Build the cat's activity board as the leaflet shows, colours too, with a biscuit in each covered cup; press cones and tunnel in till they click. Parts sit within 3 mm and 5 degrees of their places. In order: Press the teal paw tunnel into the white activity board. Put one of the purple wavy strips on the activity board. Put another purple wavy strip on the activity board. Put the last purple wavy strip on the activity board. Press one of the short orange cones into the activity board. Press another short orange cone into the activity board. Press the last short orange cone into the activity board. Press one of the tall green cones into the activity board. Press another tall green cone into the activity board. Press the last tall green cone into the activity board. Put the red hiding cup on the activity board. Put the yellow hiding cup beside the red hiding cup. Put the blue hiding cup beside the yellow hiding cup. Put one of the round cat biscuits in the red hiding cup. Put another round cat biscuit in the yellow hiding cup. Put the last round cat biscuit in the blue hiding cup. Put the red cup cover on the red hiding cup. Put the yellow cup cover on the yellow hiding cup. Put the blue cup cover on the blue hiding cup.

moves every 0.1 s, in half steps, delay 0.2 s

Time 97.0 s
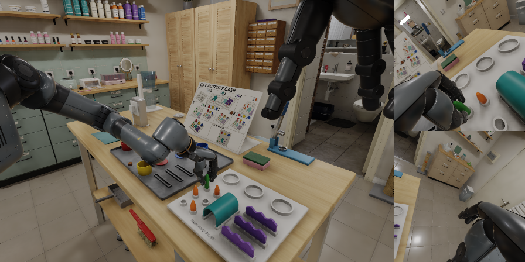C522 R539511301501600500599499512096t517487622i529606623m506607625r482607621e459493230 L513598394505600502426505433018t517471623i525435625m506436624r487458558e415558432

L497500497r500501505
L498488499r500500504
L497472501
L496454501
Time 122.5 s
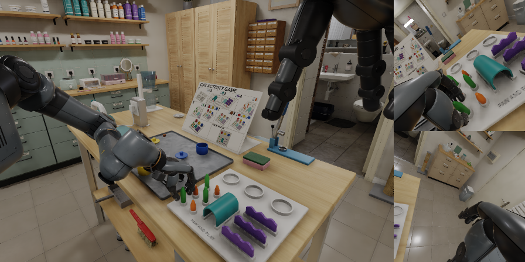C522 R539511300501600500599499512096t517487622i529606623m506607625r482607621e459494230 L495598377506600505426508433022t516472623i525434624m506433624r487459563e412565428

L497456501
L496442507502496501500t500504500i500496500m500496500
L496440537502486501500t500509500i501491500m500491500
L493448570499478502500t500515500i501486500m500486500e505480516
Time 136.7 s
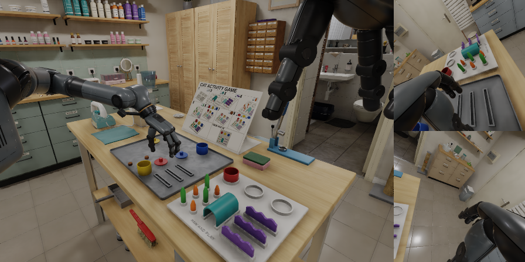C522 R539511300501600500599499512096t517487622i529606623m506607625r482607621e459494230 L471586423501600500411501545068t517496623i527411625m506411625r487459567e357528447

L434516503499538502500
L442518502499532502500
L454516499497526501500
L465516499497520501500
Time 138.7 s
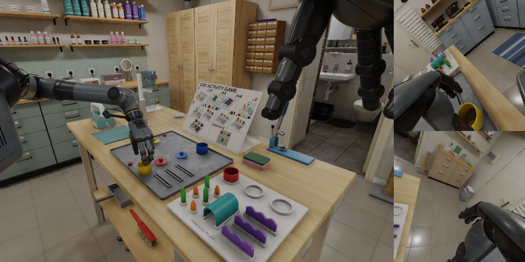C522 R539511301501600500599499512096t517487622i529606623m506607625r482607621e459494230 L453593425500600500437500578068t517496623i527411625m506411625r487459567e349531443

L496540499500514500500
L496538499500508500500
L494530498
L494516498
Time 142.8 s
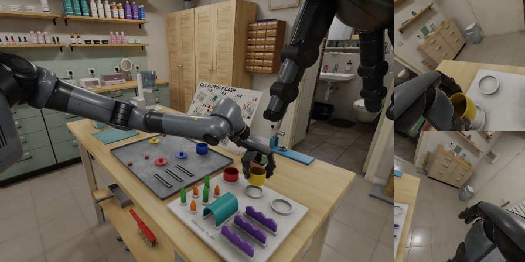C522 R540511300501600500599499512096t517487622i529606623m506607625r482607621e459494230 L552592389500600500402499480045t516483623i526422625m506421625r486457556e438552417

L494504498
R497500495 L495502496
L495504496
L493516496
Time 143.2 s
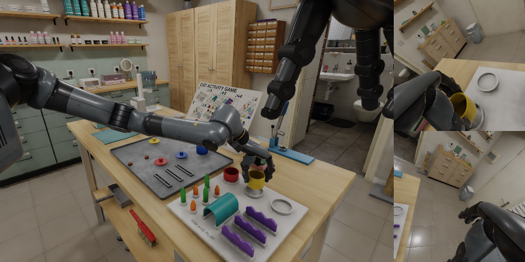C522 R539511301501600500599499512096t517487622i529606623m506607625r482607621e459493230 L552594389500600500402500480045t516483623i526422625m506421625r486457556e438553417

L489528496
L491526497
L494516498
L494512498
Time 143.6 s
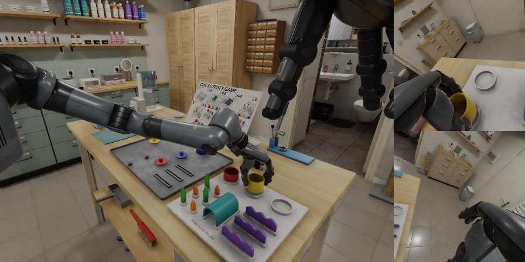C522 R539511300501600500599499512096t517487622i529606623m506607625r482607621e459493230 L551597389500600500402500480045t516483623i526422625m506421625r486457556e437554416

L494514498
L494512498
R496502499 L494510498t506465490m500520494
hold
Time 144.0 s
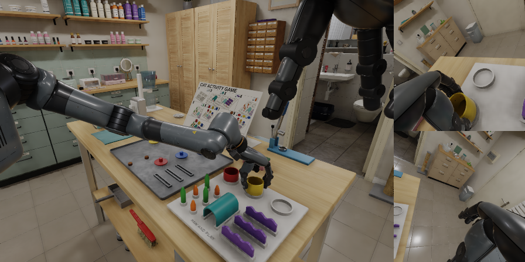C522 R539511300501600500599499512096t517487622i529606623m506607625r482607621e459493230 L551599389500600500402500480045t516482623i526421625m506420625r486457556e437555416

hold
L497504497507500504500
L499500496510500508500
L499498496508500507500t505464489i498519496m500521493
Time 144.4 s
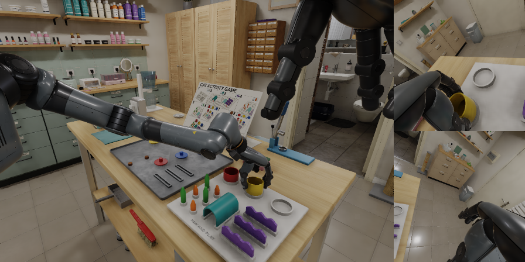C522 R539511300501600500599499512096t517487622i529606623m506607625r482607621e459494230 L551599389500600500402500480045t516482623i526421625m506421625r486457556e437554415

L496502499503500503500e527482475
hold
L496508501
L496512499
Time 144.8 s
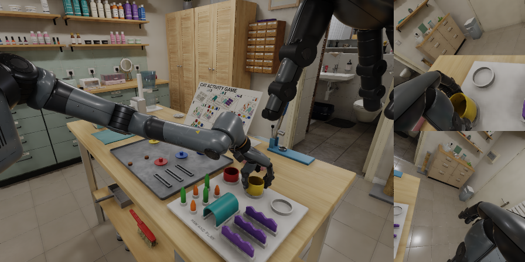C522 R539511300501600500599499512096t517487622i529606623m506607625r482607621e459493230 L551599389496600505402497480045t517483623i526422625m506421625r486457556e439552415

L494514498
hold
hold
L497504497501500503500
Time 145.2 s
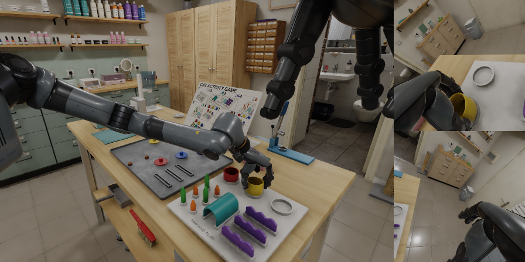C522 R539511300501600500599499512096t517487622i529606623m506607625r482607621e459493230 L551599389497600505402498480044t517483623i526422624m506421625r486457556e439553415

L497498497503500505500
L496498499
hold
L496504501
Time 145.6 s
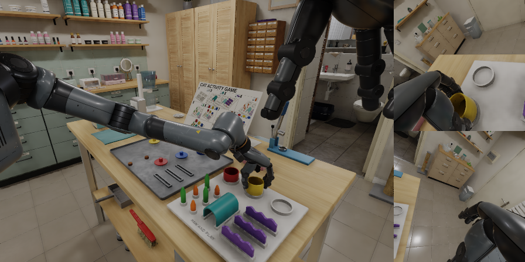C522 R539511300501600500599499512096t517487622i529606623m506607625r482607621e459493230 L551599389495600505402496480045t517483623i526422624m506422625r486457556e440552414

L494508500t504463488
R497500503 L493510502
L495514503
R498502499 L496514501
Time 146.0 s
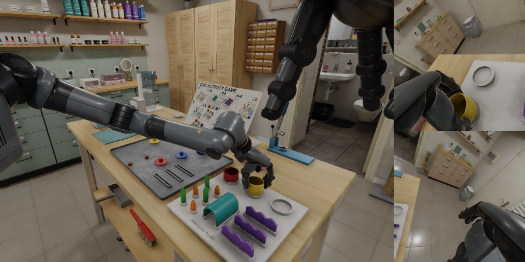C522 R539511300501600500599499512096t517487622i529606623m506607625r482607621e459493230 L551599389495600506402496480044t517483623i526422624m506421625r486457556e440552414

hold
hold
hold
R494500498 L494504498
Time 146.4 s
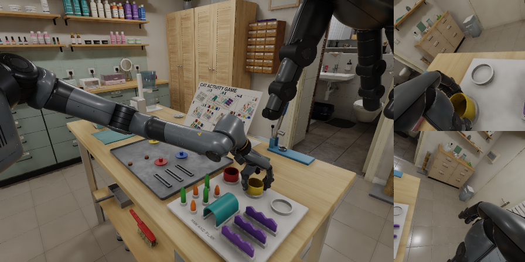C522 R540511301501600500599499512096t517487622i529606623m506607625r482607621e459493230 L551601389494600506402496480045t517483623i526422624m506422625r486457556e440553414

L495506496t502471493i499514498m500515496
L495506496t501490499i500505500m500505499
Lt500501500i500499500m500499500
Lt500501500i500499500m500499500
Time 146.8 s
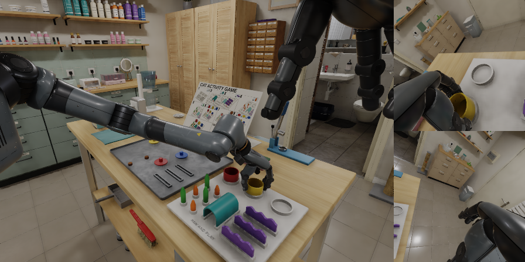C522 R539511301501600500599499512096t517487622i529606623m506607625r482607621e459493230 L551601389495600506402496480045t517483624i526422624m506421625r486457556e440553413

Lt500501500i500498500m500498500
Lt500501500i500498500m500498500
Lt500506500i501494500m500495500r500501502
Lt500510499i501491500m500490500r500501505
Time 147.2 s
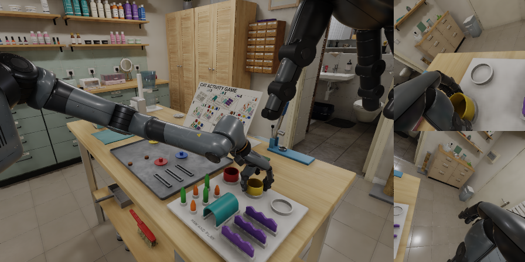C522 R539511301501600500599499512096t517487622i529606623m506607625r482607621e459493230 L551601389494600506402496480050t517486624i527420625m506419625r486457556e440553413

R496500499 Lt500507500i501494500m500493500r500502507
Lt500503500i500499500m500498500r500502506
L496498501t500499500m500502500r500501505
L496488501m500503500r500500504
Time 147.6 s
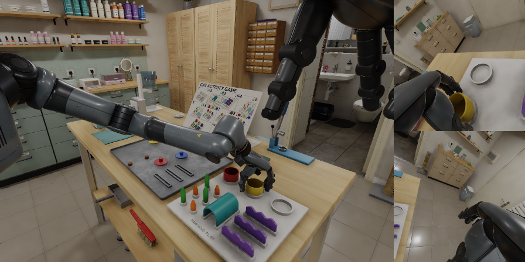C522 R539511300501600500599499512096t517487622i529606623m506607625r482607621e459493230 L551602389494600506402496480066t517494623i527412625m506411625r487459562e440553413

L496474501t500499500
L492456506500496500500
L486446516500490500500t500503500i500498500m500498500
L473450542498482499500i500497500m500497500
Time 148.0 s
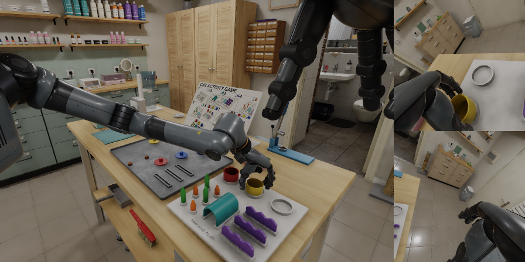C522 R539511300501600500599499512096t517487622i529606623m506607625r482607621e459493230 L551597389494600506402496479063t517493623i527414625m506414625r487460566e440551415

L460458567498476499500
R495500503 L453472581498474499500e483490530
L449482588499472497500e481490532
L448488590499472497500
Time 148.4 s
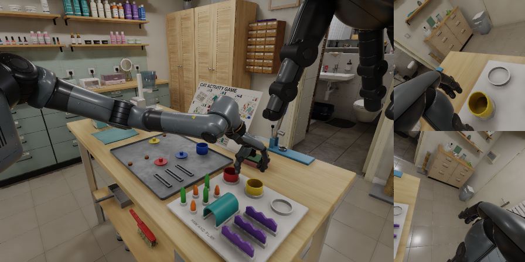C522 R539511300501600500599499512096t517487622i529606623m506607625r482607621e459494230 L546587400495600504406497465068t517495623i527411625m506411625r487459567e434550423

R495500496 L452492585498472499500
L453498583498472499500
L450502584500474500500
L450504586501474498500
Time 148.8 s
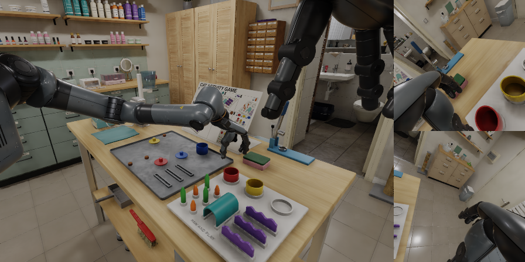C522 R539511301501600500599499512096t517487622i529606623m506607625r482607621e459493230 L535584419496600502416498446068t517496623i527411625m506411625r487459567e423550432

L450504586501472498500
L450508586501472498500e485494512
L450510586499474497500
L450512586499474497500
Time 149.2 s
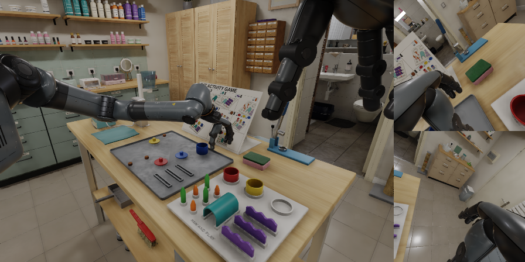C522 R539511300501600500599499512096t517487622i529606623m506607625r482607621e459494230 L525585439498600501429499430068t517496623i527411625m506411625r487459567e413550439

L450514584501474498500
L457516572501476498500
L466518558500480500500
L474520540500486500500
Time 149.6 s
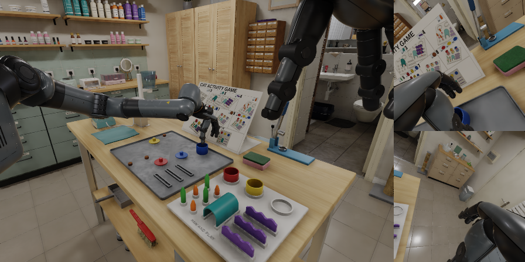C522 R539511300501600500599499512096t517487622i529606623m506607625r482607621e459494230 L515587458500600500444500417068t517496623i527411625m506411625r487459567e405549442

L482516523501490498500
L490510511
R496500499
L494502498
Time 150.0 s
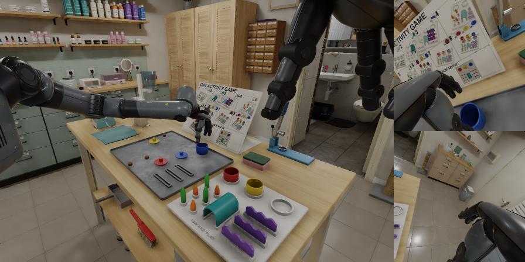C522 R539511300501600500599499512096t517487622i529606623m506607625r482607621e459494230 L511591465500600500452500412068t517496623i527411625m506411625r487459567e402550443

hold
L494504498
L495512496
L493524496
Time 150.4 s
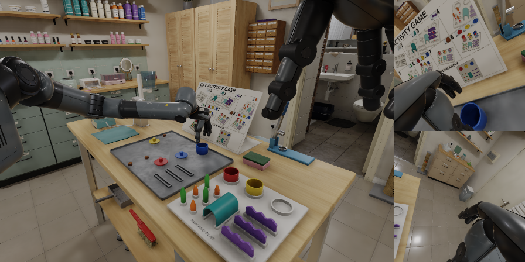C522 R539511300501600500599499512096t517487622i529606623m506607625r482607621e459494230 L511591465500600500452500412068t517496623i527411625m506411625r487459567e402550442

L494542494e533512484
L496554494500500500500
L497546497
L496532499
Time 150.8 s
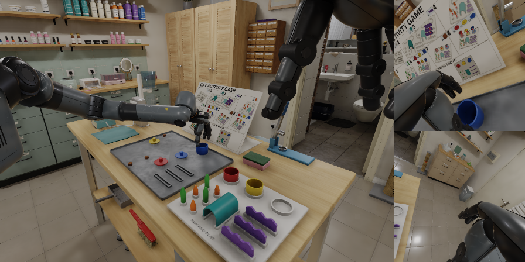C522 R539511301501600500599499512096t517487622i529606623m506607625r482607621e459493230 L511598465500600500452500412068t517496623i527411625m506411625r487459567e402552441

L494516498
hold
hold
Lt500496500i500503500m500503500
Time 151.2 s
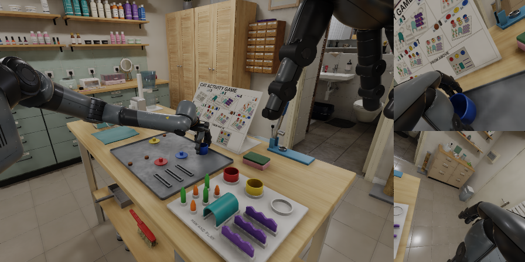C522 R539511301501600500599499512096t517487622i529606623m506607625r482607621e459493230 L511604464500600500452500412068t517496623i527411625m506411625r487459567e402553440

Lt500490500i499509500m500508500
Lt500487500i499512500m500512500
Lt500488500i499512500m500512500
Lt500497500i500501500m500502500
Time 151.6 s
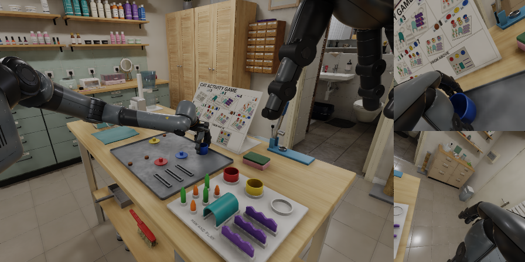C522 R539511301501600500599499512096t517487622i529606623m506607625r482607621e459493230 L511604464500600500452500412053t517488623i527418625m506418625r487459567e402553440

Lt501482497i500507499m500507498r500500498
Lt503466491i499514497m500514495r500500497
Lt504458487i498520496m500520494
L496500499t504460487m500520494r500500497
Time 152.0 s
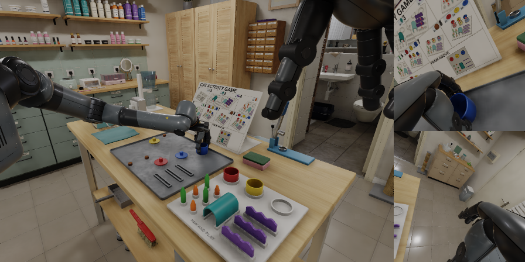C522 R539511301501600500599499512096t517487622i529606623m506607625r482607621e459493230 L511604464500600500452500412046t517483623i526422625m506420625r487459565e402553440

L497490495t505458485i498523495m500524493r500500497
L502478488500504500500
L513468473500508500500r500500497
L524468453500510500500
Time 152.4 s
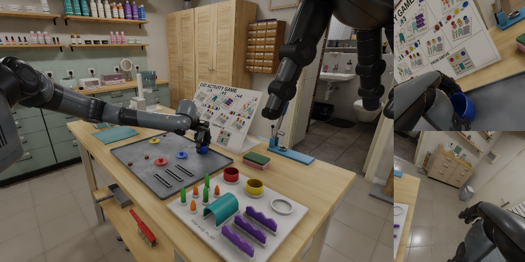C522 R539511301501600500599499512096t517487622i529606623m506607625r482607621e459493230 L512601463500600500451500413045t516483623i526422624m506421624r487459562e403553441

L536470432500514500500
L545472418500518500500t505461487i498521495m500522493r500499497
L549474411500520500500t505463488i498520496m500521494e579498468
L549478411500518500500t505464489
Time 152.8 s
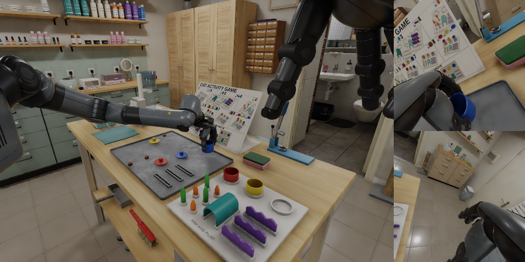C522 R539511301501600500599499512096t517487622i529606623m506607625r482607621e459493230 L520594450500600500442500419045t516483623i526422624m506421625r487459559e409553438

L549482411498518499500t505465489i498519496m500520494r500499499
L549486411498518499500t504465490
L549486411500518500500t504466490i499518497m500519495
L551488412500518500500
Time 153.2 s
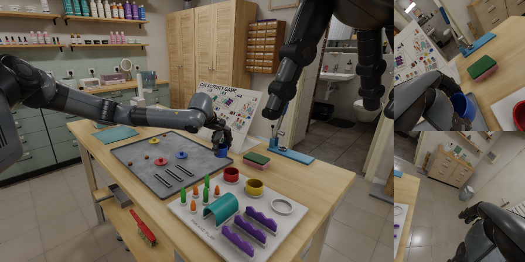C522 R539511301501600500599499512096t517487622i529606623m506607625r482607621e459494230 L532590430500600500431500428045t517483623i526422624m506421625r487458557e421553432

L552490410499518497500
L550492407499520497500e576482437
L547494410500520500500e573476434
L549494411500518500500e574476426
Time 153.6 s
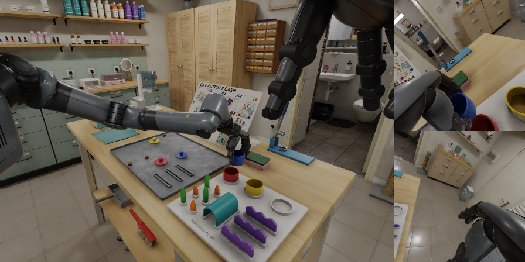C522 R539511300501600500599499512096t517487622i529606623m506607625r482607621e459493230 L544588410500600500421500438045t517483623i526422625m506421625r486458557e433552423

L550498409498518499500e569476420
L548500409499518497500
L547504410501518498500
L545508412500518500500
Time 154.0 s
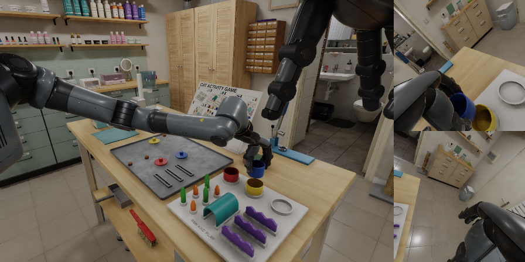C522 R539511300501600500599499512096t517487622i529606623m506607625r482607621e459494230 L556587390499600500414500450045t517483623i526422625m506421625r486458557e445549410

L537514422498516499500
L526520437499514497500
L512524460499512497500
L498522480
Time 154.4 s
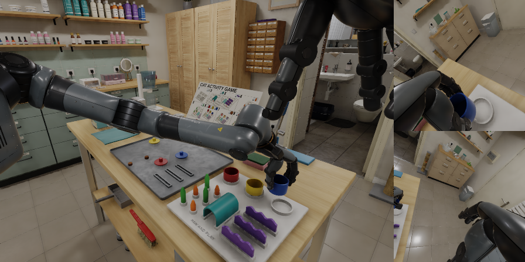C522 R539511300501600500599499512096t517487622i529606623m506607625r482607621e459494230 L566590373499600501408499461045t517483623i526422625m506421625r486458557e452544395

R495500503 L491516497498502499500
hold
hold
R497500497 L488498492
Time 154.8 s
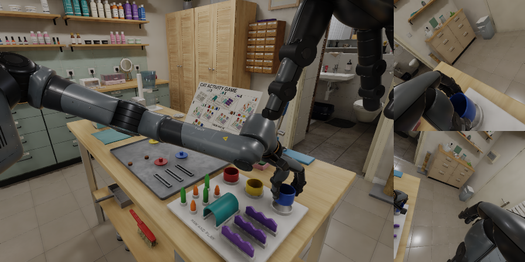C522 R539511301501600500599499512096t517487622i529606623m506607625r482607621e459494230 L567593371499600500407499463045t517483623i526422625m506421625r486458557e453545392

L489500490
L487512487
L486524487496502499500
L487520489
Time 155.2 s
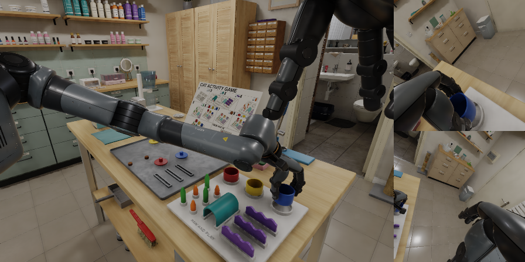C522 R540511300501600500599499512096t517487622i529606623m506607625r482607621e459494230 L567595371499600500407499463045t517483623i526422625m506421625r486458557e453545391

L488512492
L487508489
L486506487
L487502487
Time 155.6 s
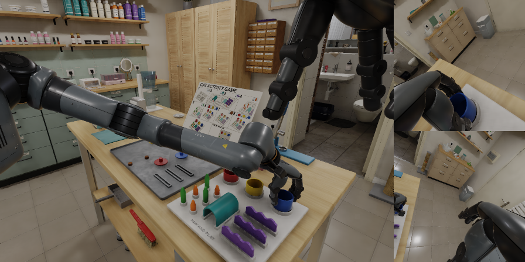C522 R540511300501600500599499512096t517487622i529606623m506607625r482607621e459494230 L567599371500600499407499463045t517483623i526422625m506421625r486458557e452547391

hold
hold
hold
hold
hold
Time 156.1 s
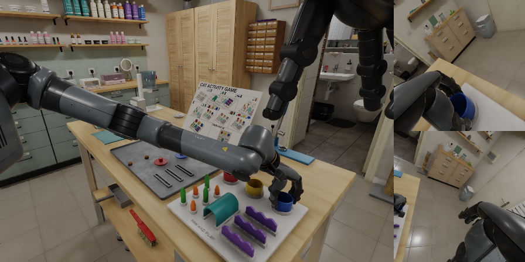C522 R540511300501600500599499512096t517487622i529606623m506607625r482607621e459494230 L567600371500600499407499462045t517483623i526422625m506421625r486458557e452547390

L487492487
hold
hold
L487494487498504499500
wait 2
L487498487
L487500487t502473493i499514497m500515496
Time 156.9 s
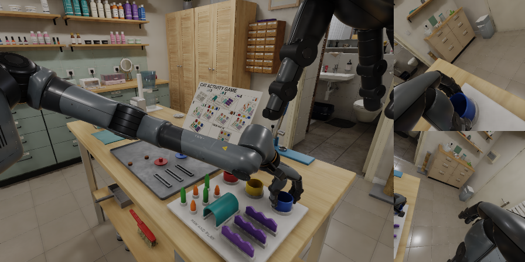C522 R540511300501600500599499512096t517487622i529606623m506607625r482607621e459494230 L567600371500600499407499463045t517483623i526422625m506421625r486458557e452547390

Lt501491499i500505500m500505499
Lt500501500i500499500m500499500
L486496487t500501500i500498500
Lt500501500i500498500m500498500
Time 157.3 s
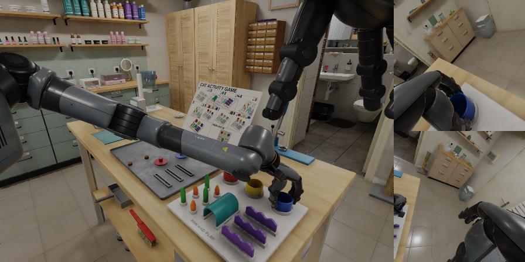C522 R539511300501600500599499512096t517487622i529606623m506607625r482607621e459494230 L567601371500600499407499463047t517485624i526421625m506420625r486458557e452547390

Lt500501500i500498500m500498500
Lt500506500i500495500m500495500r500501502
Lt500511500i501492500m500491500r500501505
Lt500507500i501494500m500494500r500502506
Lt500503500i500498500m500498500r500501506
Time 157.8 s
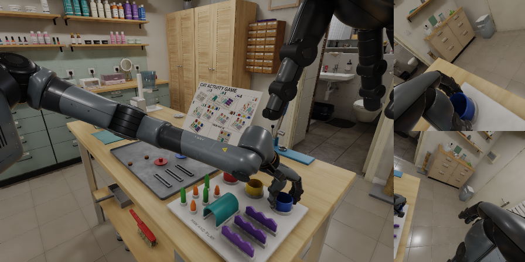C522 R540511300501600500599499512096t517487622i529606623m506607625r482607621e459494230 L567601371499600499407499463056t517488624i527417625m506416625r487458558e452547390

L487492487i500501500m500503500r500501505
L489480488t500499500
L489466490i500501500r500500502
L488450492500502500500
